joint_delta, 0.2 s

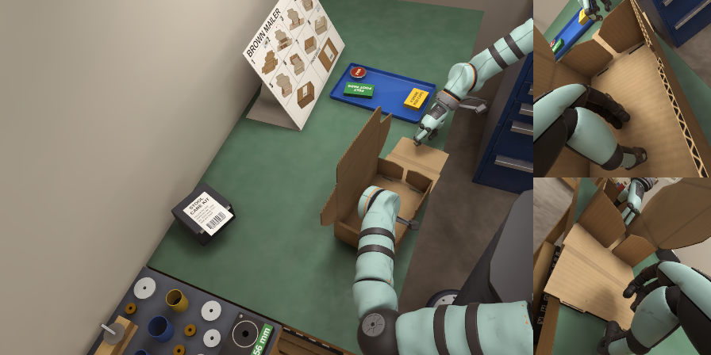R joints 50 73 -88 93 -24 28 66, 412 -265 17, 9 23 -97, 36 90 24, 21, tips 14 16 90, 14 62 91, 5 37 62. L joints 53 35 -70 95 75 -60 16, 410 19 18, -4 11 -99, -35 93 12, 36, tips 13 -15 105, 18 -63 105, 3 -64 105. Torso joints 337. Base. Camera 247 565 996, 41 -43 -81, -83 -54 -13

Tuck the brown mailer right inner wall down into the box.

R497493502490500502496497t500501500i500496500m500500500 L499493493487496495500505t500500500i500490501m500499500 B500500500
